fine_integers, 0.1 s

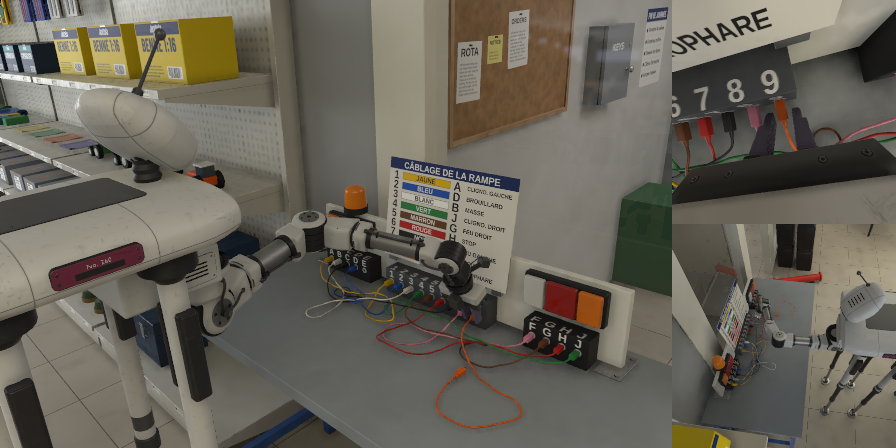R 846 -272 48, 44 0 -90, -3 -100 -1, 24. Base. Camera -261 -979 800, 63 69 -35, 72 -69 -6
84605,-27168,4826,-30563,475,-7106,2390,0,0,0

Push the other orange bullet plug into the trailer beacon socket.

83842,-27128,6525,-30566,501,-7126,2390,0,0,0
